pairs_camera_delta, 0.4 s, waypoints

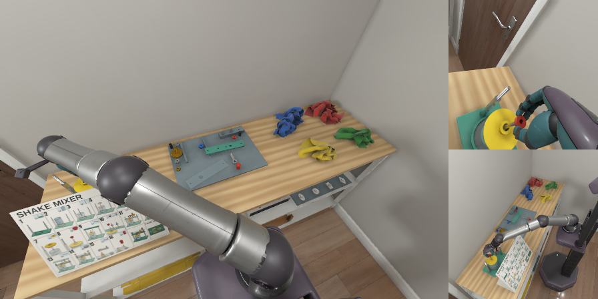R -604 90 736, 0 66 76, -81 -44 39, 16, tips 15 31 124, 24 61 125, 6 63 125, -10 42 56, -22 42 51. Base. Camera 833, 0 -66 -75

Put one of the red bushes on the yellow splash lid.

position x=+0 y=+19 z=+21 rotation rx=+0.0 ry=-0.4 rz=+0.3 grip=-15 thumb thumb_x=+2 thumb_y=+11 thumb_z=-3 index index_x=-1 index_y=-5 index_z=-1 middle middle_x=+0 middle_y=-6 middle_z=-2 ring ring_x=+0 ring_y=+0 ring_z=+0 little little_x=+1 little_y=+0 little_z=+1 | base forward=+0 left=-1 turn_left=+0.0
